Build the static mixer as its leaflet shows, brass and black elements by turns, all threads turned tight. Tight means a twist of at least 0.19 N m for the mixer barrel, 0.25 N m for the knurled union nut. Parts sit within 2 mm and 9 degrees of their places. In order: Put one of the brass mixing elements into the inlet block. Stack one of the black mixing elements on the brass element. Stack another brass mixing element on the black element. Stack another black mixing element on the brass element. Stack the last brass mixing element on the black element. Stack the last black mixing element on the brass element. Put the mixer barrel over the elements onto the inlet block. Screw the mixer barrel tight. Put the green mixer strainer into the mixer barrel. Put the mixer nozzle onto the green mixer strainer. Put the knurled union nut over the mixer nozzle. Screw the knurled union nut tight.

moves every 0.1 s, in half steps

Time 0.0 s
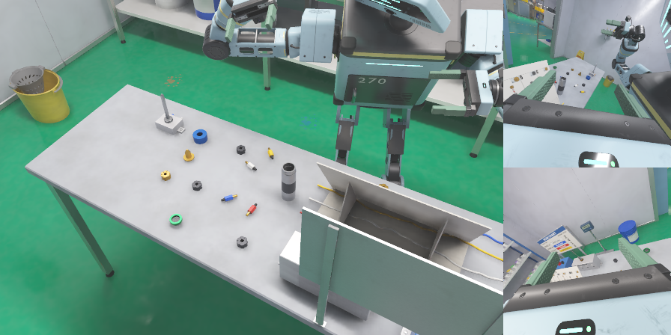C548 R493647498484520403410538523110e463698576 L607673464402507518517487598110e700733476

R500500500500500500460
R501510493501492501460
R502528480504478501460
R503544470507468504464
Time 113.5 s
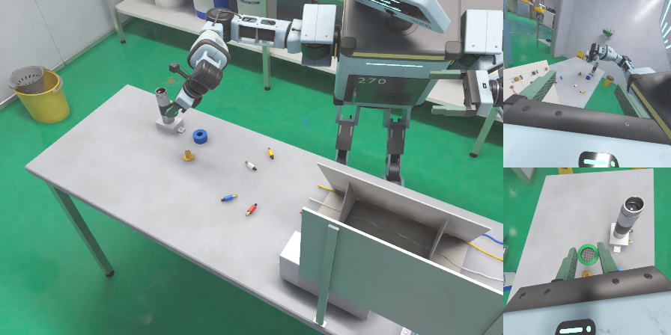C548 R423724521432572516523500597037e465689587 L607673464402507518517487598110e700733476

R492460599500510500500
R492468597500508500500
R493476589500506500500
R495488567500506500500e529486551
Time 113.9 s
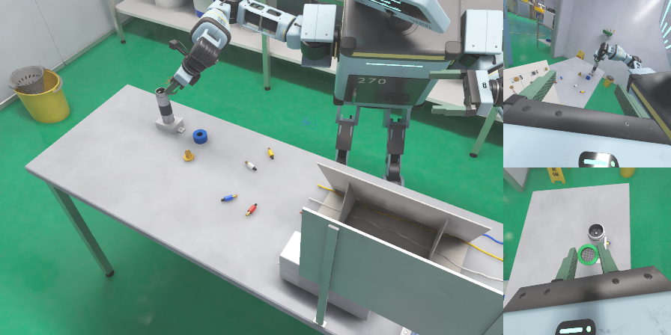C548 R421718542433572520529500596037e473680605 L607673464402507518517487598110e700733476

R496498545
R497502521
R500502506
hold
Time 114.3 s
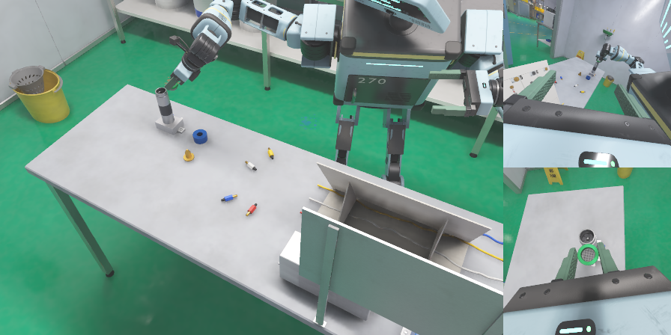C548 R421718546434572520530500595037e476680609 L607673464402507518517487598110e700733476

hold
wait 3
R480500506
R464500513
R455500516
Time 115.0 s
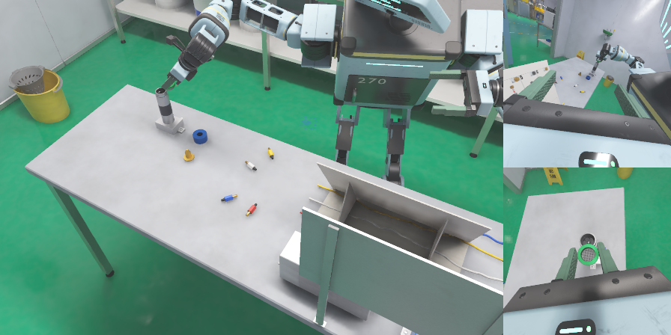C548 R417718547434572521530500595037e476679609 L607673464402507518517487598110e700733476

R454502514
R462508511
R473514508
R486518503
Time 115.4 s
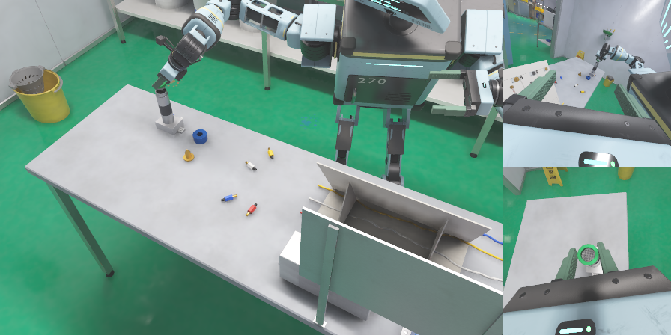C548 R409720550434572521530500595037e476679609 L607673464402507518517487598110e700733476

R496522502
R500522500
R501520501
R501512499
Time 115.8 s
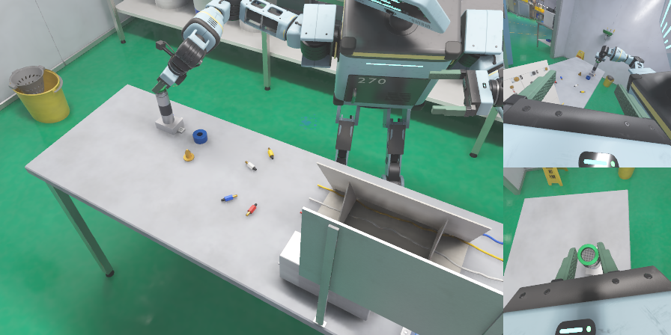C548 R408725550434572521530500596037e476679609 L607673464402507518517487598110e700733476

R500504500
hold
hold
hold
R500500500500500500523
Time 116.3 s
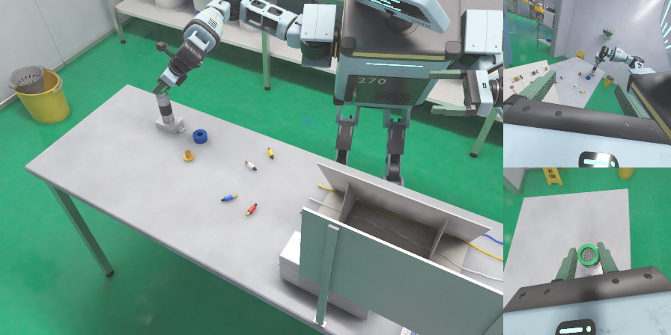C548 R408725550434572521530500596037e476679609 L607673464402507518517487598110e700733476

hold
hold
hold
hold
hold
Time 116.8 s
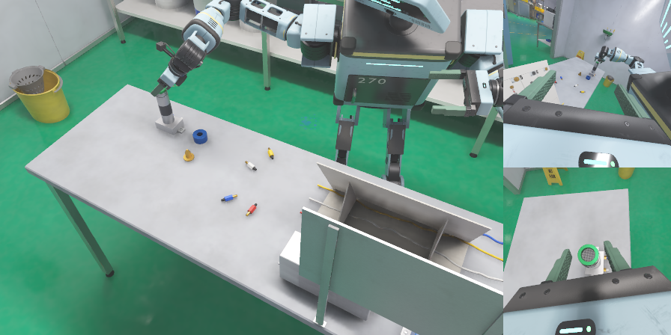C548 R408725550434572520530500596060e476679609 L607673464402507518517487598110e700733476

R511482497e500506503
R520464494
R524458492
R527460492
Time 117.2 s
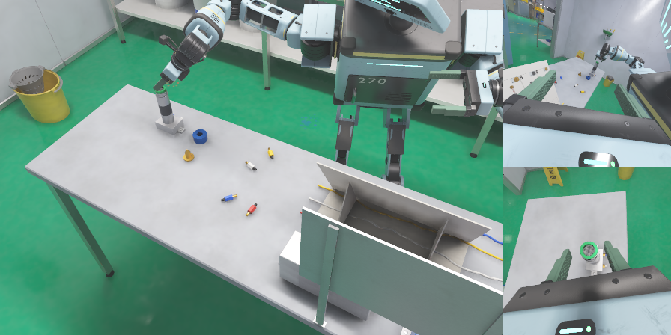C548 R413718548434572520530500596060e476680610 L607673464402507518517487598110e700733476

R522476488
R516498480501500499482
R517522464500498497500
R522540452500496497500
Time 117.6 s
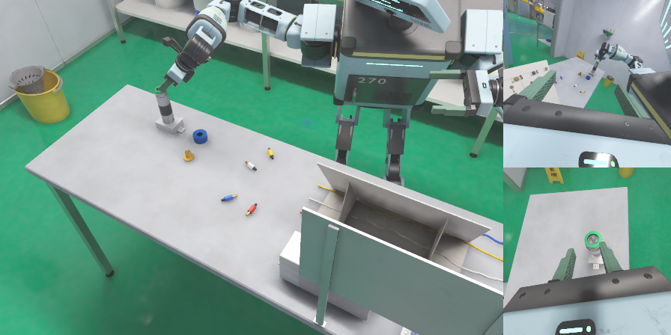C548 R417719542434573520529500596042e474680607 L607673464402507518517487598110e700733476

R528554441500496497500
R530562432500496497500
R531564428500496497500
R531566428500496497500
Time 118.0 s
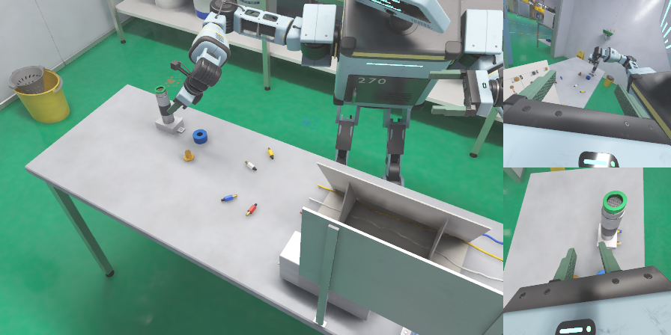C548 R424732528435574518526499597042e468684596 L607673464402507518517487598110e700733476

R528566428497496497500
R527564430497496497500
R527558432500496497500
R526548440500498497500
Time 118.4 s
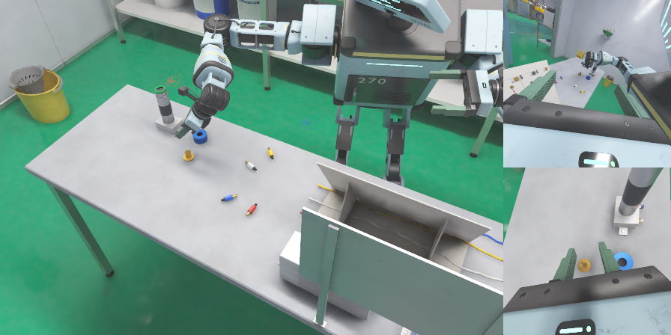C548 R430746512436576515523500597042e464692582 L607673464402507518517487598110e700733476

R521534454
R513518468499498499500
R506508481
R503502494
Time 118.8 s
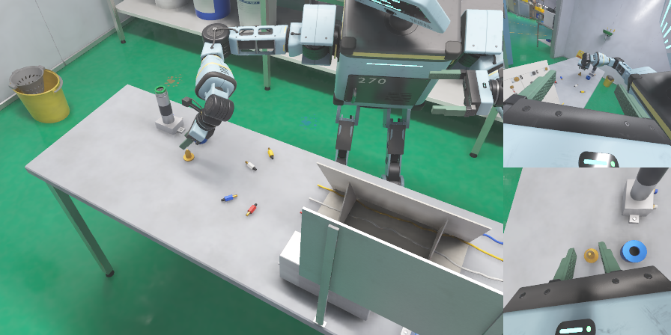C548 R432750506437576514522500597042e462697575 L607673464402507518517487598110e700733476

hold
hold
hold
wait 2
R494514500
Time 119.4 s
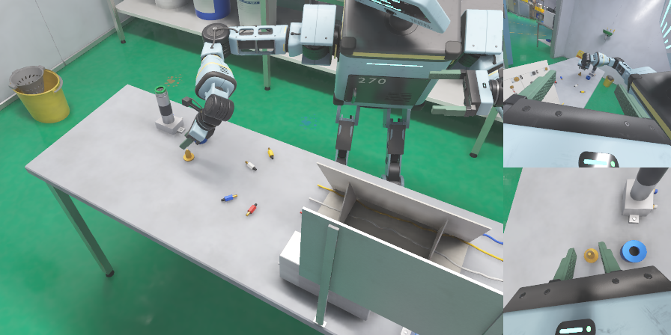C548 R432750507437576514522500598042e462697575 L607673464402507518517487598110e700733476

R490532502
R493550502
R497558500
R500552500
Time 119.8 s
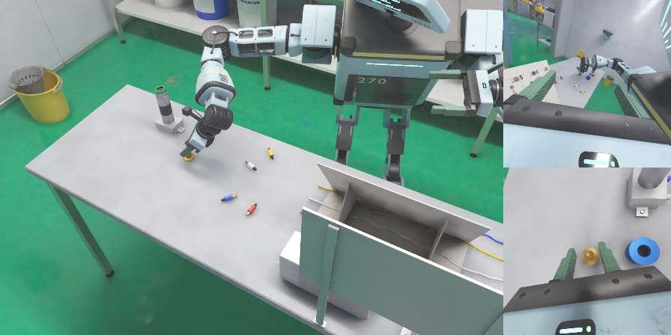C548 R431761507437576514522500597042e462699574 L607673464402507518517487598110e700733476

R500540500
R500522500
hold
hold
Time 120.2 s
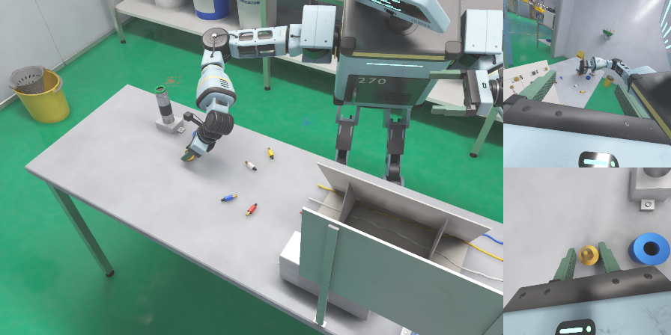C548 R431765507437576514522500598042e462700573 L607673464402507518517487598110e700733476

R500500500500502500474
R500500500
hold
hold
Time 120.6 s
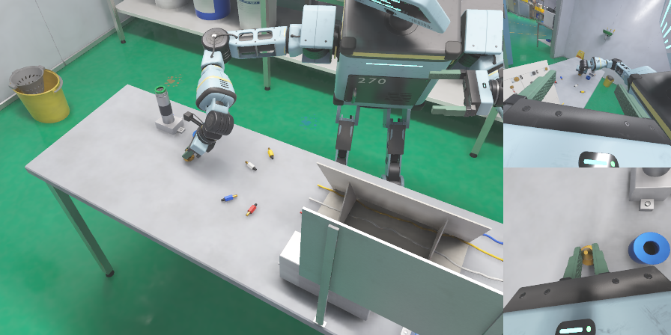C548 R431765507437576515523500597019e462700572 L607673464402507518517487598110e700733476

hold
hold
R500484500500500500496
R500470500
R499462510
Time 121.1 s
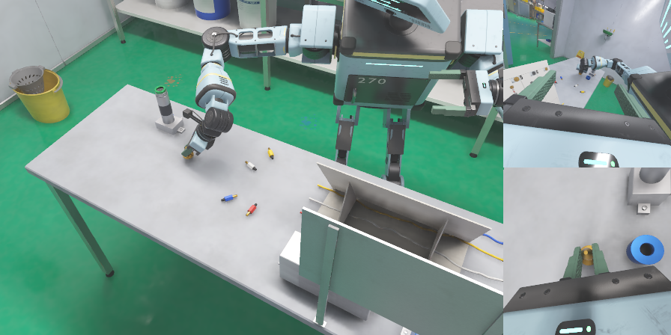C548 R431761507437576515523500597019e462699573 L607673464402507518517487598110e700733476

R497460521
R493448537500502500500
R490434548
R489424558501504499500e512462560
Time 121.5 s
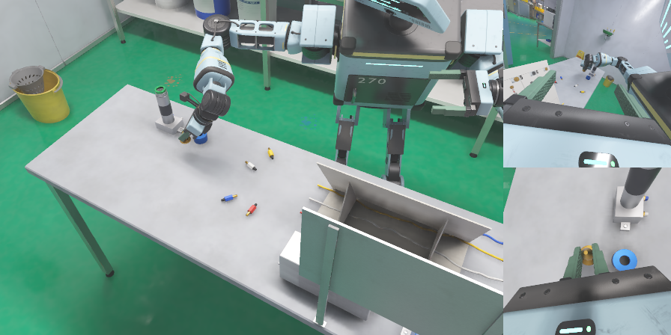C548 R429748516437576516524500597019e463693581 L607673464402507518517487598110e700733476

R488420563e517468564
R484420564500504500500
R484420564500504500500
R484422564500504500500
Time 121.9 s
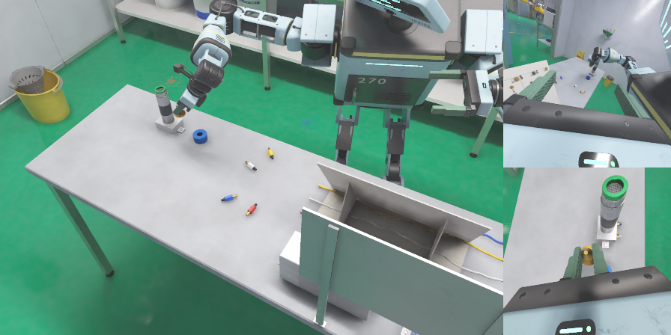C548 R426731530438577517527500596019e468685595 L607673464402507518517487598110e700733476

R481422564
R481430562500502500500e526484551
R482442557
R483464544500502500500
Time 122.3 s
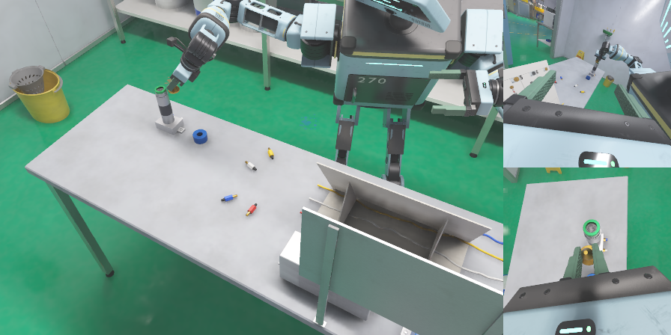C548 R422717543438577518528500596019e474681607 L607673464402507518517487598110e700733476

R487482532
R494494516
R497498506
hold
hold
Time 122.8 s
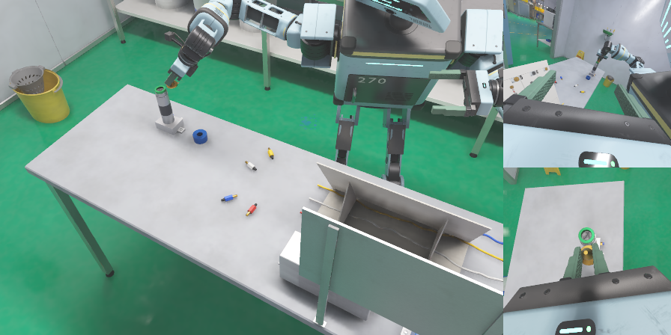C548 R421716546439577518529500596019e476680610 L607673464402507518517487598110e700733476

hold
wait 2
R485500505
R469500510
R459500511
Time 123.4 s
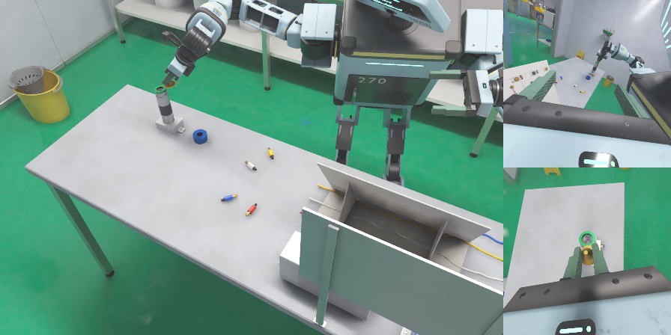C548 R417716547439577519529500596019e476679610 L607673464402507518517487598110e700733476

R458500513
R462504511
R469508510
R483514506
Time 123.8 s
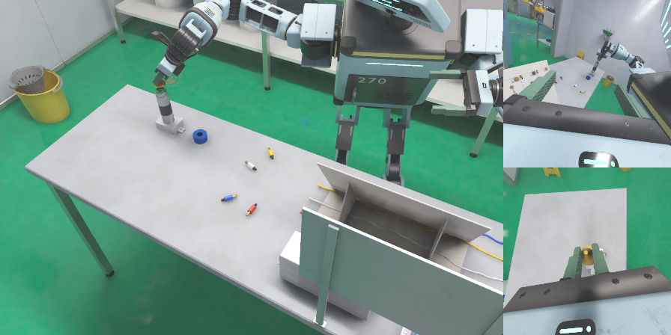C548 R409717550439577519529500596019e475679609 L607673464402507518517487598110e700733476

R496518502
R500520500
R500518500e499506499
R500510500e499508499
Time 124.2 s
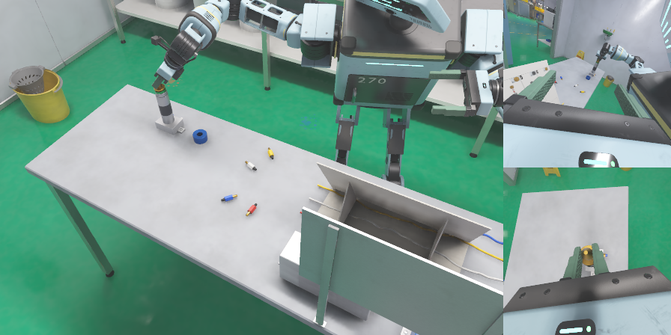C548 R408721550439577519529500596019e475680609 L607673464402507518517487598110e700733476

hold
hold
hold
hold
R500500500500500500523
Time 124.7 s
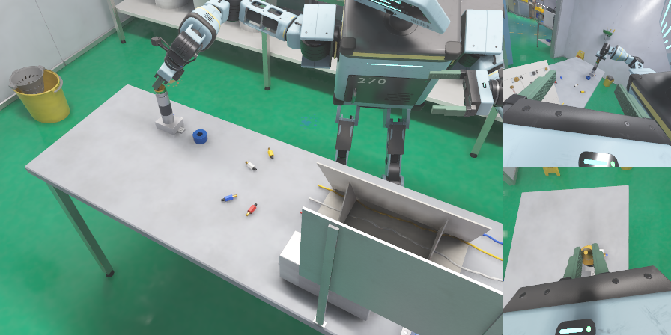C548 R408722550439577519529500596019e475680609 L607673464402507518517487598110e700733476

hold
hold
hold
hold
hold
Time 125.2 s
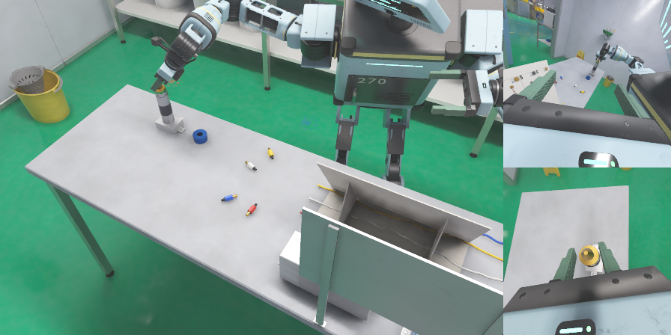C548 R408721550439577518529500596042e475680609 L607673464402507518517487598110e700733476

R511480497
R521460495
R525452493
R525458491500500500532
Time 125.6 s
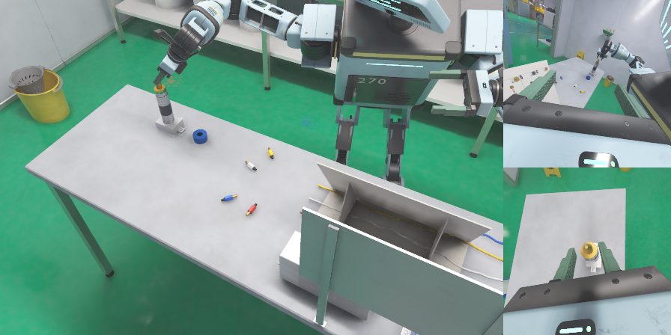C548 R412713548438577518529500596042e476679609 L607673464402507518517487598110e700733476

R524482486
R523508478500498500500
R531536466500494500500
R542554457501490499500e490514488
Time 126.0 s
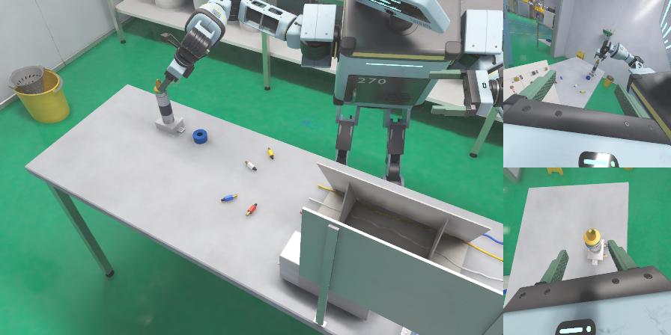C548 R419717543438577517526500597074e475679608 L607673464402507518517487598110e700733476

R549568453500488497500
R553578451500486497500
R554584457500484497500
R554588463500480497500
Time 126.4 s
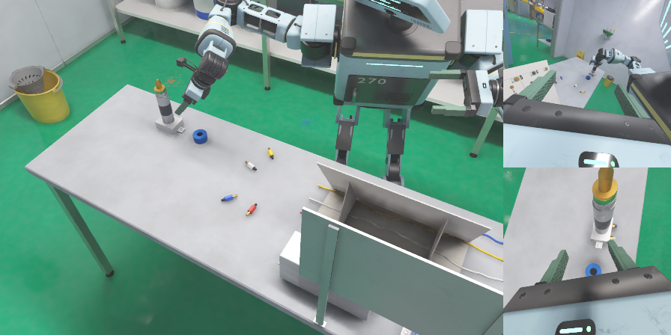C548 R431734533438578510514499599074e472682604 L607673464402507518517487598110e700733476

R549582474499480499500
R545576484499480499500e497506497
R532558495500482497500e500506503
R521540501500484497500
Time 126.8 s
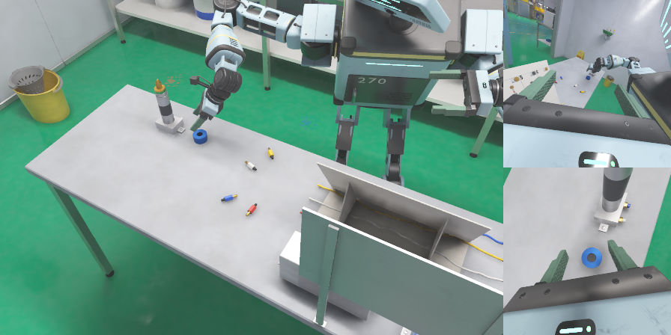C548 R439749530438579500500500600074e472683603 L607673464402507518517487598110e700733476

R510520504
R503506503
hold
hold
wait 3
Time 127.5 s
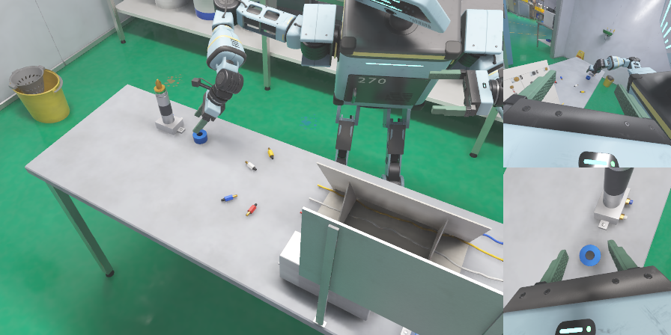C548 R440751530439579499498500600074e472682604 L607673464402507518517487598110e700733476

R499518499
R497538497
R497552497
R499558499
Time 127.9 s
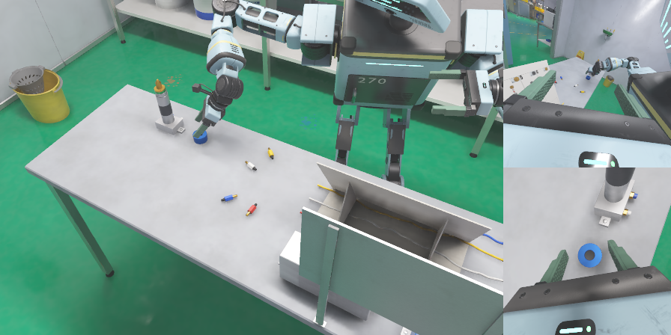C548 R440758530439579499498500600074e471683601 L607673464402507518517487598110e700733476

R500552500
R500540500
R500522500
hold
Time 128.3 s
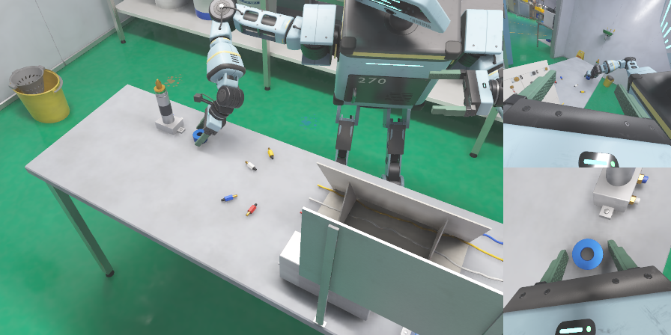C548 R440767530439579499498500600074e469685598 L607673464402507518517487598110e700733476

hold
R500498500500500500467
hold
hold
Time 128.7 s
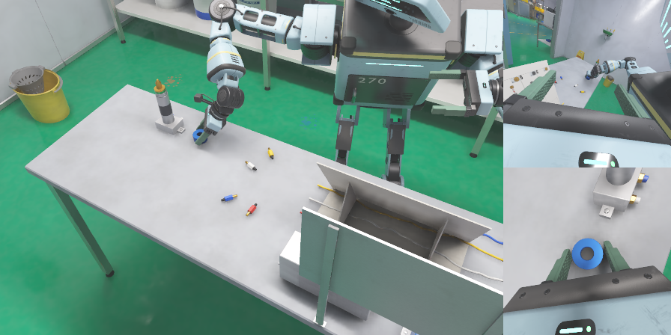C548 R440767530439579499498500600053e469685598 L607673464402507518517487598110e700733476

hold
hold
hold
R500486500
R499472501
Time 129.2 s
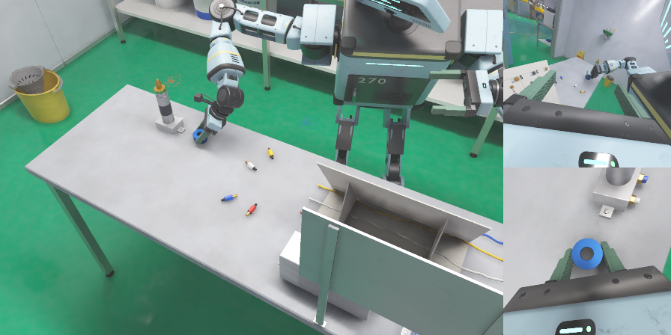C548 R440765530439579499498500600051e469685598 L607673464402507518517487598110e700733476

R496464507500498500500
R492458514500496500500
R485444522500494500500e526480546
R480428528500494500500
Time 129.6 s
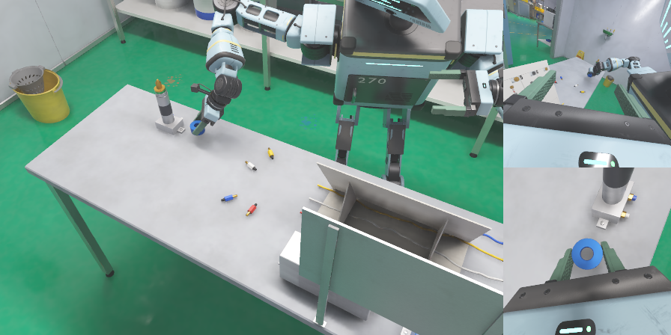C548 R438756533439579497495500600051e473681605 L607673464402507518517487598110e700733476

R477416533500496500500
R476410535500496500500
R474408534500496500500
R474408534500496500500e538482541
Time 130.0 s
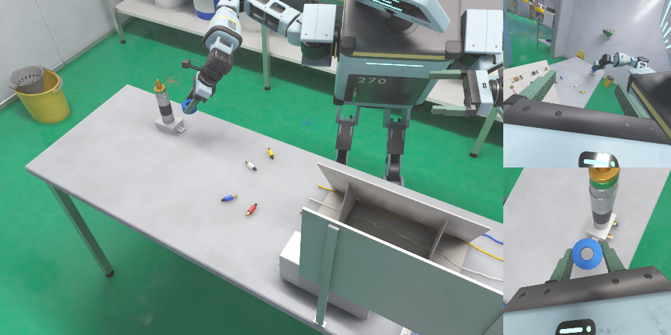C548 R432736540439579495492500600051e482674616 L607673464402507518517487598110e700733476

R476408532500496500500
R474408531
R474416528
R477430525
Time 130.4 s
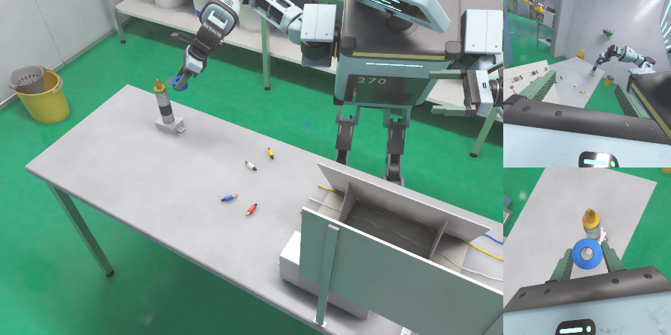C548 R427717547439579494490500599051e488671622 L607673464402507518517487598110e700733476

R479450519
R484468515
R490486510500502500500
hold
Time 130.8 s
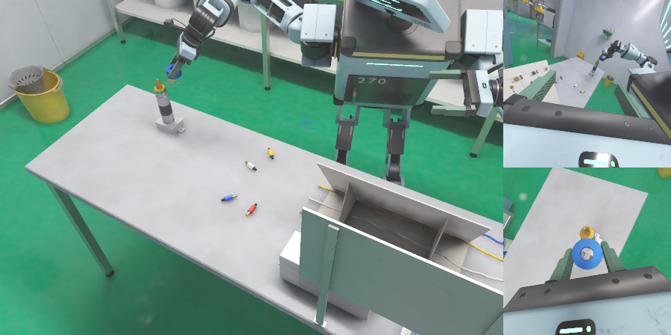C548 R423709550439579495491500600051e490669623 L607673464402507518517487598110e700733476

hold
hold
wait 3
R481500496
R464500494e483510486
